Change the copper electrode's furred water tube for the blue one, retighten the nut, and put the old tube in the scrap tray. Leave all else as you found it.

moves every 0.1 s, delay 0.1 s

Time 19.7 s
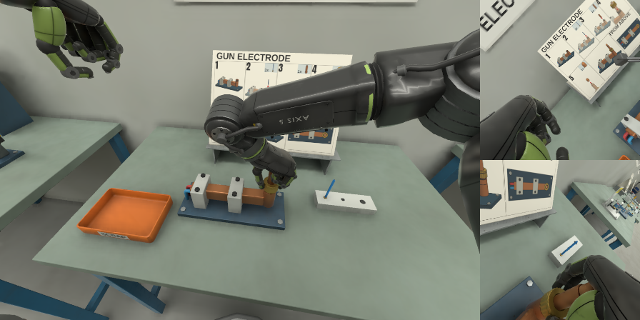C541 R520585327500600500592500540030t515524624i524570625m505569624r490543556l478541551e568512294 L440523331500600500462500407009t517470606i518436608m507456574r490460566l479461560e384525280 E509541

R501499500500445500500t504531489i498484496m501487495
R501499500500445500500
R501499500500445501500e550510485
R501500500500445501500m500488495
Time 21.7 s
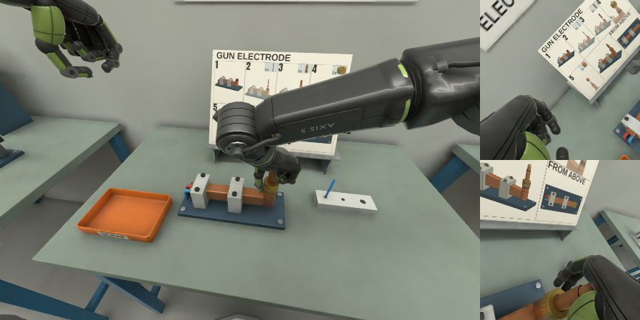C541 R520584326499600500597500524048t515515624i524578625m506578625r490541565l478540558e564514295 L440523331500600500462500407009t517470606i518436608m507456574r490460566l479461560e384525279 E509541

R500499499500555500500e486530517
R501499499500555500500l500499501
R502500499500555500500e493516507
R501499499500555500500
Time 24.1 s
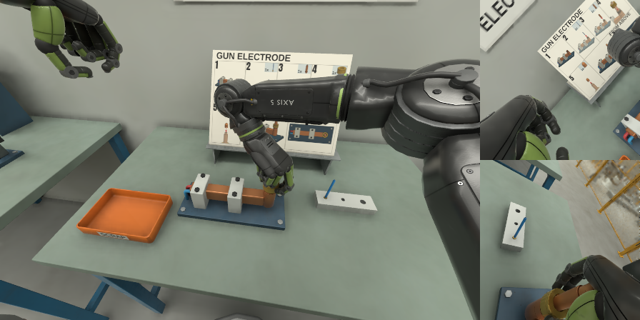C541 R520584326499600500590501457032t516523624i524570625m506570625r490542556l478541551e560521299 L440523331500600500462500407009t517470606i518436608m507456574r490460566l479461560e384525279 E509541

R501499499501444500500t500522494i499491498m500492498e508472485
R502499498500444500500t500523493i499490497m500490497
R502500499500445499500r500501500
R502500499500445499500t500522494m500491497
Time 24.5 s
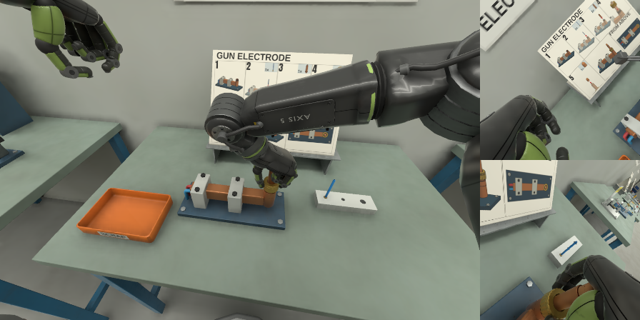C541 R520584326500600501592500539031t516523624i524570625m506570625r490542556l478542551e568513294 L440523331500600500462500407009t517470606i518436608m507456574r490460566l479461560e385525279 E509541

R502500499500444500500
R502500499500444500500t500524493i499490498m500490497
R502500499500444500500
R502500499500445500500
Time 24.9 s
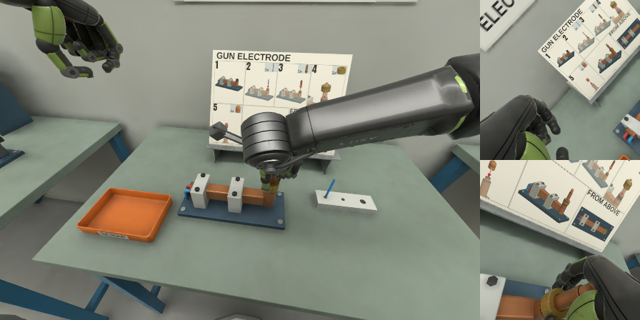C541 R520584326500600500533499595031t516524624i524570625m507570625r490543556l478542551e588515289 L440523331500600500462500407009t517470606i518436608m507456574r490460566l479461560e384525279 E509541

R502500499500447501500t500522494
R502500499500459501500
R502500499500474501500t499516496i499493498m500493498
R501500500500488500500t499505499i500497499m500497499
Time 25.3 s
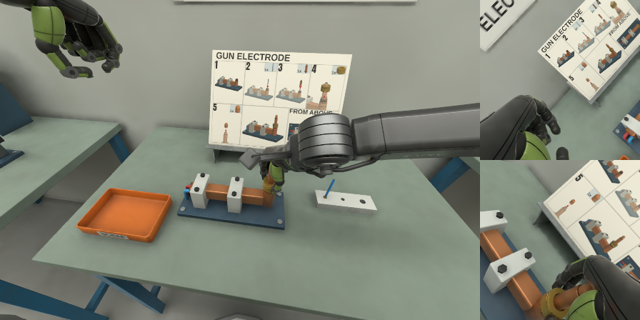C541 R519584326500600501466499594031t516524624i524570625m507571625r490543556l478542551e603523284 L440523331500600500462500407009t517470606i518436608m507456574r490460566l479461560e384525279 E509541

Rt500499500i500501500m500501500
Rt500497500i500503500m500503500
R502500499t500496500i500505500m500505500
Rt499494500i500507500m500506500r500498503l501498502
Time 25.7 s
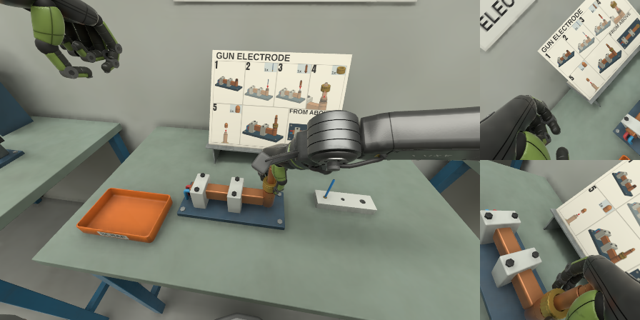C541 R520584326501600501460500592038t516520624i524573625m507574625r490543556l478542551e604523283 L440523331500600500462500407009t517470606i518436608m507456574r490460566l479461560e384525279 E509541

Ri500504500r500499503l500499503
R500499499500502501500r500498506l500498506
R500499499500509500500r500499505l500499504
R501499498500518500500r500500504l500500502e486489505
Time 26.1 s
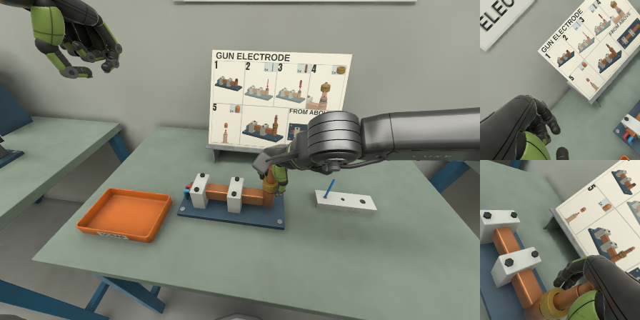C541 R520584326500600500463500593047t515516624i524577625m507578625r490541561l478540556e602523284 L440523331500600500462500407009t517470606i518436608m507456574r490460566l479461560e384525279 E509541

R501499498500534500500r500500502l501500502
R500499499500548500500r500500502
R500498500501554499500l500500502e448481518
R500498499501555499500r500500502
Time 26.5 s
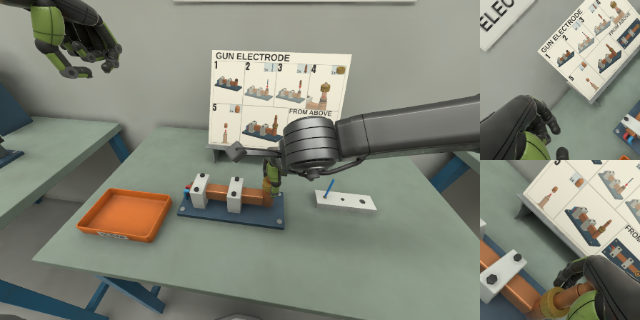C541 R520584326499600500518500598047t515515624i524577625m507578625r490541565l479539558e587515290 L440523331500600500462500407009t517470606i518436608m507456574r490460566l479461560e384525279 E509541

R501498499500556500500l500500501
R501499499500556500500
R501499498500556499500e457500510
R501499498500555499500e459495504
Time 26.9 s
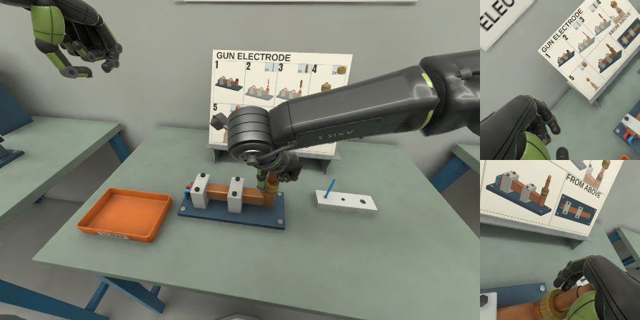C541 R520584326500600501590500543047t515515624i524577625m507578625r490541566l478539559e567514295 L440523331500600500462500407009t517470606i518436608m507456574r490460566l479461560e384525279 E509541

R500499499500555500500e470506507
R500499499500556501500e486529516
R501500499500555501500
R502500499500555500500
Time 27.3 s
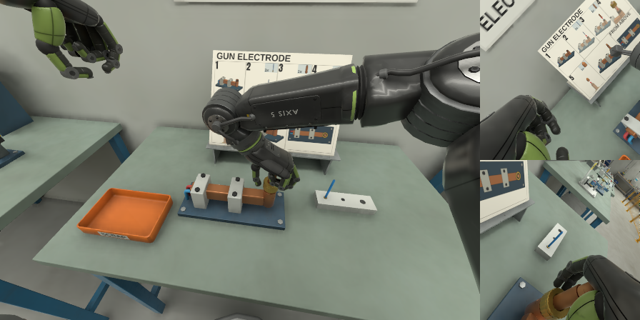C541 R520584326500600501596501472047t515515624i524577625m507578625r490541566l478539559e560522299 L440523331500600500462500407009t517470606i518436608m507456574r490460566l479461560e385525279 E509541

R501499499500555500500
R501499499500555500500
R501499499500555500500
R501499499500555500500t500504500i500496500m500496500
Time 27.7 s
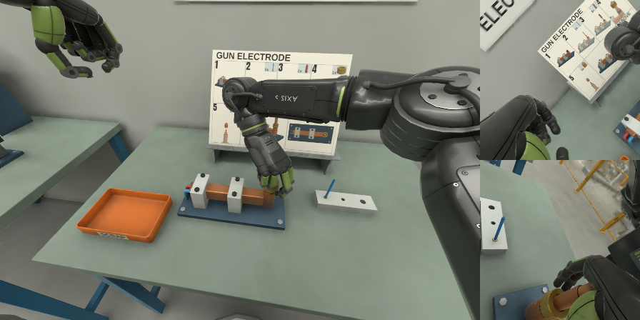C541 R520584326500600501544500410047t515515624i524577625m507578625r490541566l478539559e563526301 L440523331500600500462500407009t517470606i518436608m507456574r490460566l479461560e384525279 E509541

R502499499501555501500t500510499i499496500m499495499r500500499l501500499e532498495
R502499499501553501500t500504500i500497500m500496500r500499500l501500500
R501499499500541501500t501512498i499494499m500494499r500500499l500500499
R501499498500526501500t502521495i499489498m500490497r500500497l500500497
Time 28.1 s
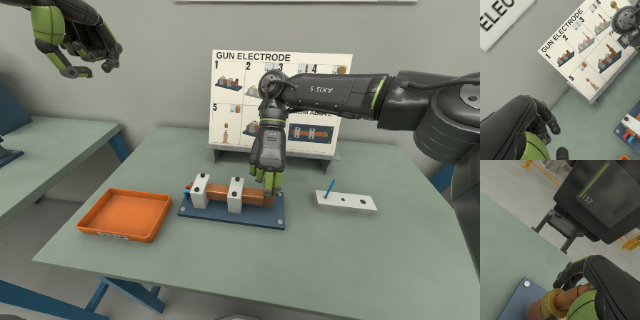C541 R520584326501600500467501406037t515521624i524573625m506573625r490540566l479539559e576525298 L440523331500600500462500407009t517470606i518436608m507456574r490460566l479461560e384525279 E509541

R500499498500512500500t503532489i498484496m499485495
R500499498500501500500t505537485i498482495m499484494r500500497
R500499498501491501500t505539484i498480495m499482494r500500497l501501498
R501499498501481501500l501501498
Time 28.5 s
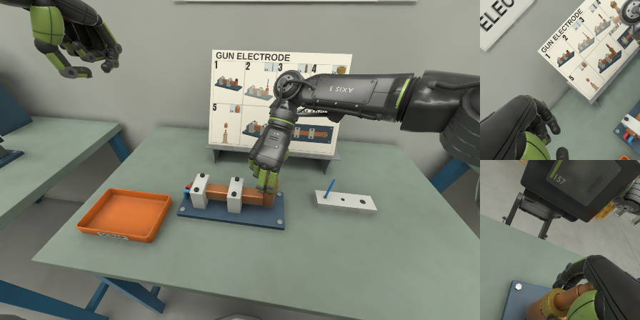C541 R520584326500600500457500410031t515525624i523571625m506570624r490540562l479540556e578525297 L440523331500600500462500407009t517470606i518436608m507456574r490460566l479461560e384525279 E509541

R501499498501465500500t504536486i498481495m500484495r500500497l500501498
R500499498500451500500t503531489i498484495m500487495l500500498e463503509
R501499498500445499500t503524493i499488497m500490497r500501497l500500498
R501499498500444499500t501518495i499491498m500494498l500501498
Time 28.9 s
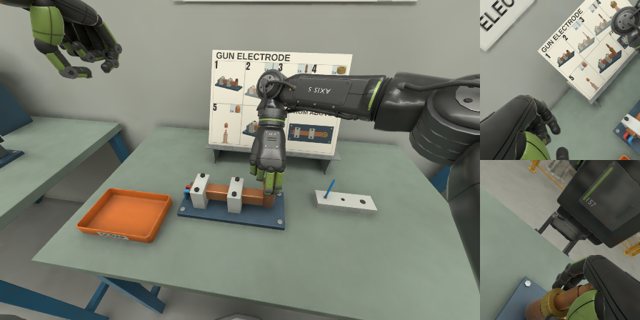C541 R520584326500600500509500400031t515524624i524570625m506569625r490540559l479541553e565526301 L440523331500600500462500407009t517470606i518436608m507456574r490460566l479461560e384525279 E509541

R501499498500444500500t501514497i499493499m500495499r500501498e477494499
R502499498500444500500t500512497i499494499m501497499l500501499
R502499498500443499500i499494499r499501499
R501499499501443499500t500516496i499493498m500495498
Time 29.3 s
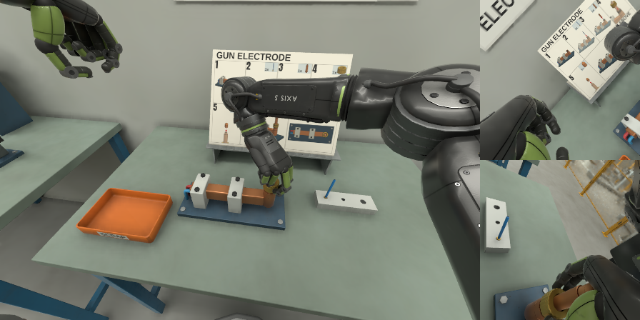C541 R520584326500600500580500440032t516523624i524570625m506570625r490542557l478542551e560523300 L440523331500600500462500407009t517470606i518436608m507456574r490460566l479461560e384525279 E509541

R501499499501444500500t500521495i499491498m500493498r499501499e502473487
R502499499500444500500t501525493i499488497m500491497r500501499e506467483
R502499499500444500500t501528491i499486496m500489496
R502499499500445500500t501527492i498487497
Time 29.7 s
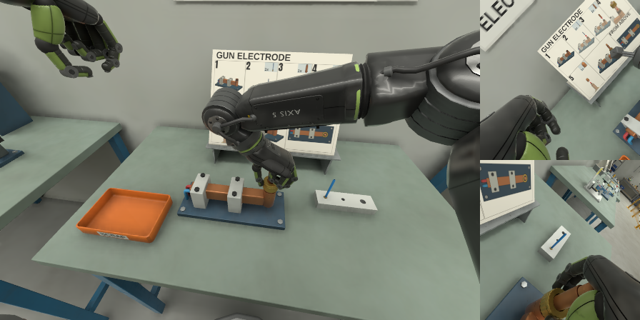C541 R520584326500600500598500520031t516524624i524571625m506570625r490543556l478542551e564513295 L440523331500600500462500407009t517470606i518436608m507456574r490460566l479461560e384525279 E509541

R502500499500445500500t501526492m499490497
R502500499500444500500t501525493i498488497
R502500499500445500500t501523493i499489497m500492497
R502500499500445500500t501522494
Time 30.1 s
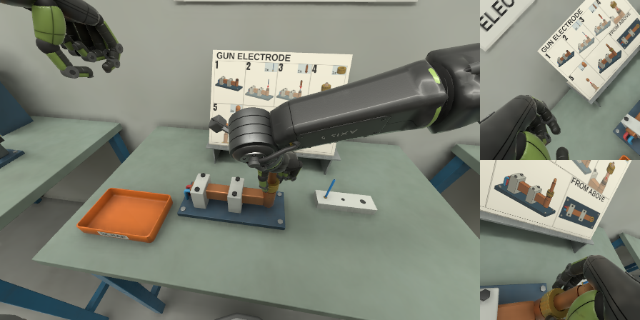C541 R520584326500600500551500586031t516524624i523571625m506569625r490543556l478542551e582513290 L440523331500600500462500407009t517470606i518436608m507456574r490460566l479461560e384525279 E509541

R502500499500445501500t500520495i499490498m500493498
R502500499500447501500m500493498
R502500500500460501500
R501500500500474501500t500515496i499492498m500494498
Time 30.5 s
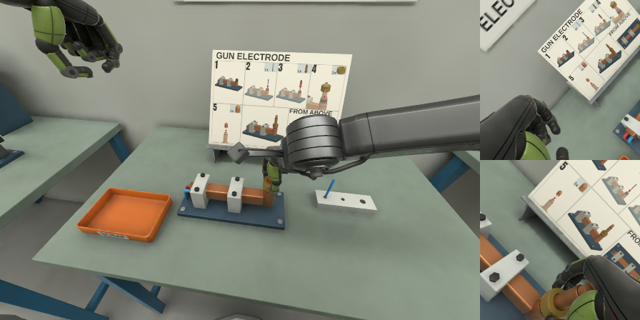C541 R520583326501600501475499597032t516524624i524571625m506570625r490543556l478542551e601521284 L440523331500600500462500407009t517470606i518436608m507456574r490460566l479461560e384525279 E509541

R501500500500488501500t500505499i500497499m500498499
R501500500500498501500t500499500i500501500m500501500
R501500499500508500500t500497500i500503500m500503500e494494502
R501500499500519500500t500496500i500505500m500505500
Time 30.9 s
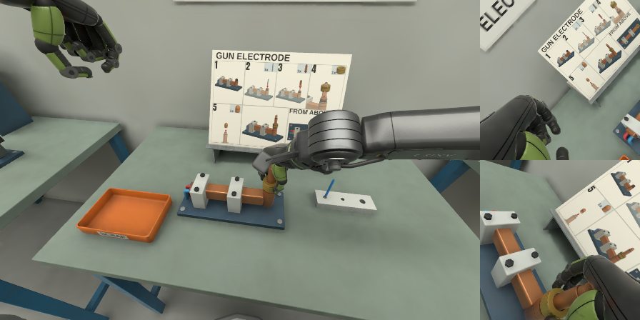C541 R520583326500600501462499593035t516522624i524572625m506571625r490543556l478542551e602522284 L440523331500600500462500407009t517470606i518436608m507456574r490460566l479461560e384525279 E509541

R501500499500535500500t500493500i500507500m500507500r500500503l501498502
R500499499500548500500t499495500i500504500m500504500r500499504l500499503e457480516
R500498499500554500500r500498507l500498506
R500498499500556500500
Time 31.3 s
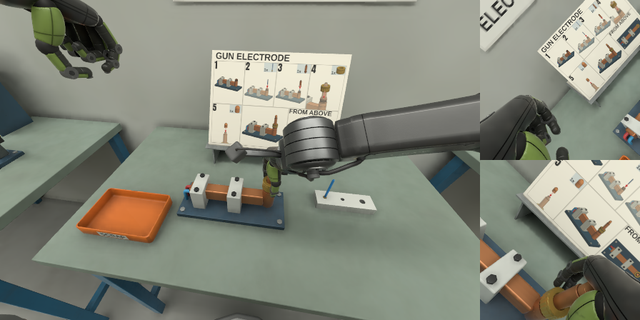C541 R520584326500600500517500599047t515516624i524578625m506578625r490542559l478540554e587515289 L440523331500600500462500407009t517470606i518436608m507456574r490460566l479461560e384525279 E509541

R500498499500557500500r500500503l500500503
R501498499500557499500r500500502l500500502e452497512
R501499498500556499500r500500502
R501499498500555499500e463502507
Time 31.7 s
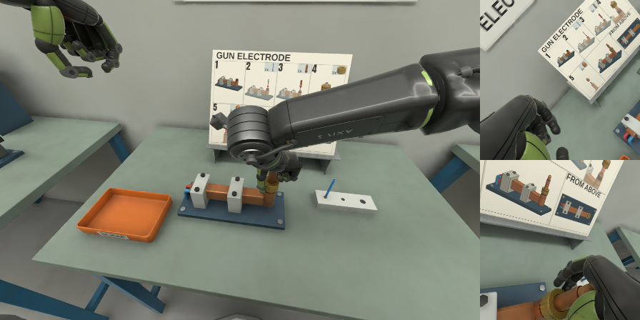C541 R520584326500600501590500544047t515515624i524578625m506577625r490541565l478539558e567513295 L440523331500600500462500407009t517470606i518436608m507456574r490460566l479461560e384525279 E509541

R500499499500555500500r500499501l501500501e472511510
R500498499501555500500e486527515
R501500499500555500500
R502500499500555500500e494515507
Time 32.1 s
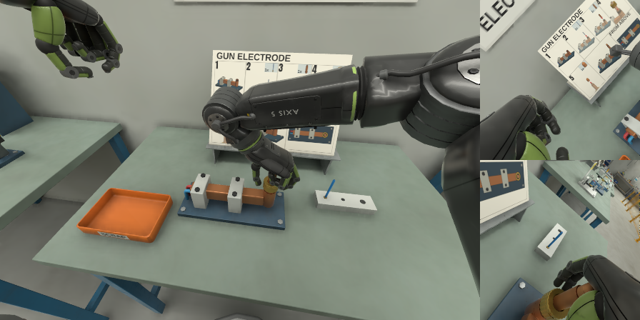C541 R520584326500600501596500473047t515515624i524578625m506577625r490540566l479539559e560522299 L440523331500600500462500407009t517470606i518436608m507456574r490460566l479461560e384525279 E509541

R501499499500556501500
R500499499500555501500
R501500499500555500500
R502499499500555500500t500504500i500495500m500496500e523502498
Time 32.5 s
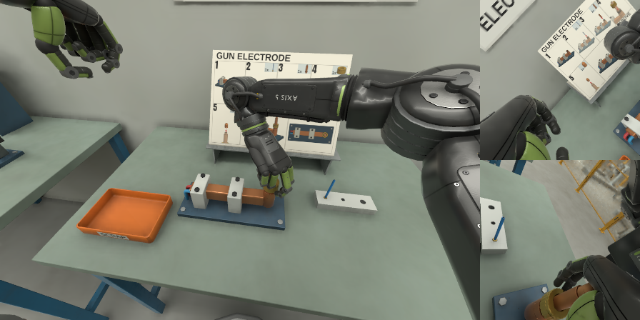C541 R520584326500600500535500406047t515515624i524578625m506577625r490540566l479539559e563526301 L440523331500600500462500407009t517470606i518436608m507456574r490460566l479461560e384525279 E509541

R502499499501556500500t501510499i499495500l500500499
R501499499501553500500t500504500l500499500
R501499498500540501500t501512498i499494499m500495499r500500499l500500499
R502499498500526501500t502522495i499489498m500490497r500500497l500500497
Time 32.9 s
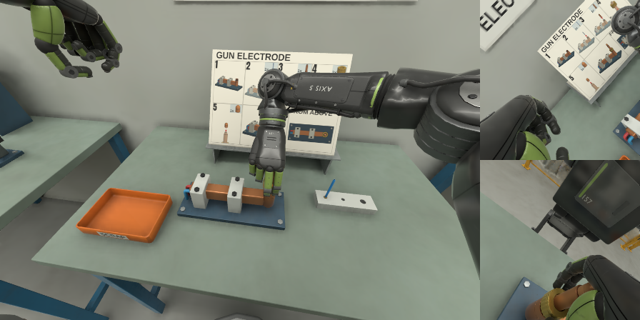C541 R520584326501600500468501405037t515521624i523573625m506573625r490540566l479539559e576524298 L440523331500600500462500407009t517470606i518436608m507456574r490460566l479461560e384525279 E509541

R501499499500512501500t503532489i499485496m500485495l501500497
Rt505537485i498483495m499483493r500500497l501501497
R500498498r500500497l501501498
Rt505537485i498481495m499480493l500501498
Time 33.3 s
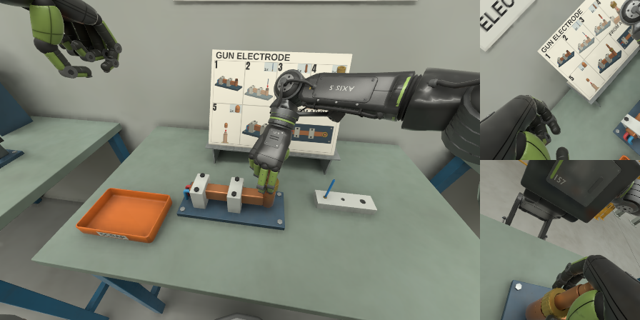C541 R520584326500600500452500412031t514525623i524570625m506571624r490540562l479540555e578524297 L440523331500600500462500407009t517470606i518436608m507456574r490460566l479461560e384525279 E509541

Rt505535486i498482495m500482494r500500497l500500498
Rt504531489i498484496m501484495l500500498
R500499498501498500500t503525492i498488497m501488496r500501497l500501498
R500499498501491500500t502519495i499491499m501491498l500501498
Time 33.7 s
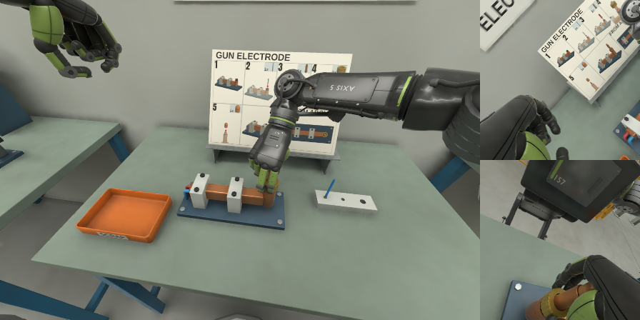C541 R520584326500600500453500412031t515524624i524570625m506570625r490540559l479540553e578524297 L440523331500600500462500407009t517470606i518436608m507456574r490460566l479461560e384525279 E509541

R501499498500481500500t501516496i499493499m500493498
R501499498500465500500t501513497i499494499m500494499r500501499l500501499
R501499498500452500500t500511498i499496499m500496499e464503509
R501499498500445500500r499501499
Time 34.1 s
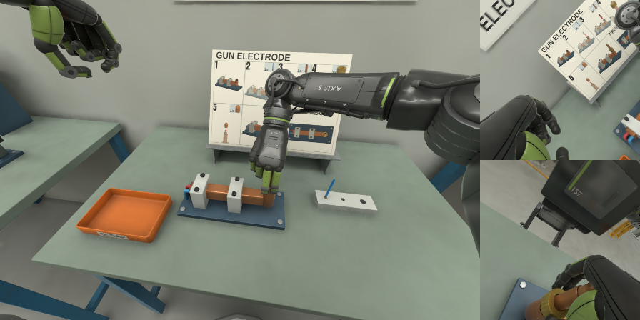C541 R520584326500600501489500401032t516523624i524570625m506571625r490541557l478542551e569525300 L440523331500600500462500407009t517470606i518436608m507456574r490460566l479461560e384525279 E509541

R501499498500444499500t500515496i499494498m500494498r499502499
R501499498501444499500t500518495i499493498
R501499498500444500500t500519495m500493497e485490497
R502499498500444500500t501523494i499490498m500490497
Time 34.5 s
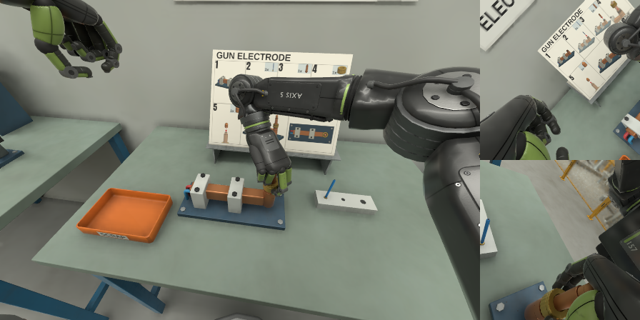C541 R520584326500600501566501424032t516523624i523570625m506570625r490543556l478542551e560523300 L440523331500600500462500407009t517470606i518436608m507456574r490460566l479461560e384525279 E509541

R501499498500443499500t501526492i499489497m500489496
R501499499501444499500e503478489
R502499499501444500500e504464481
R502499499500444500500t500524493e513468481
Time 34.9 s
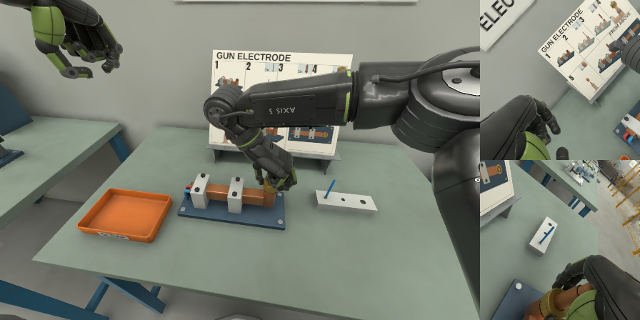C541 R520584326500600501600500498031t516524624i524570625m506570625r490543556l478542551e561513295 L440523331500600500462500407009t517470606i518436608m507456574r490460566l479461560e384525279 E509541

R502499499500444499500
R502499499500445500500e538499492
R502499499500445500500t500522493i499490498m500491497
R502499499500445500500t500522494i499491498
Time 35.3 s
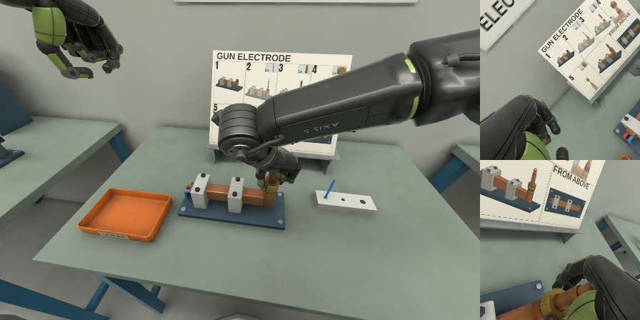C541 R520584326500600500568500573031t516523624i524570625m506570624r490543556l478542551e576510291 L440523331500600500462500407009t517470606i518436608m507456574r490460566l479461560e384525279 E509541

R502500499500445500500t499521494
R502500499500445501500e553517484
R502500499500447501500
R502500499500459501500
